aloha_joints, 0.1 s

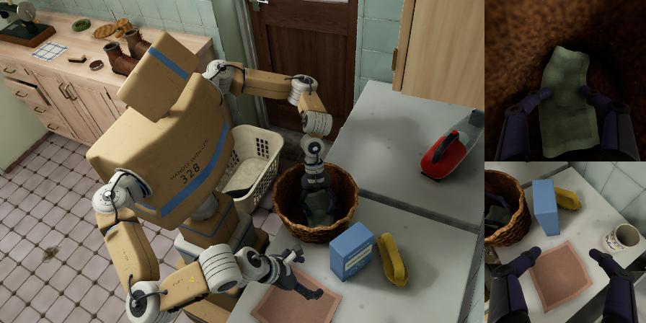R joints 80 38 -51 88 -83 -8 174, 529 -191 212, 40 47 -79, 77 -64 0, 78, tips 0 -48 146, 0 47 147. L joints 66 30 -69 97 -69 -19 172, 442 97 44, 23 -44 -87, -88 -47 0, 45, tips 0 31 146, 0 -30 146. Torso joints 522. Camera 727 -561 1139, -43 52 -74, 87 46 -18
[1.154, 0.526, -1.207, 1.698, -1.200, -0.331, 3.007, 0.36, 0.000, 0.031, 0.146, 0.000, -0.030, 0.146, 1.395, 0.657, -0.890, 1.529, -1.453, -0.135, 3.030, 0.62, 0.000, -0.048, 0.146, 0.000, 0.047, 0.147, 0.522]

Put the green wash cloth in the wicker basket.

[1.134, 0.501, -1.101, 1.710, -1.307, -0.352, 3.032, 0.35, 0.000, 0.032, 0.146, 0.000, -0.030, 0.146, 1.395, 0.657, -0.890, 1.530, -1.453, -0.135, 3.030, 0.62, 0.000, -0.047, 0.146, 0.000, 0.047, 0.147, 0.522]
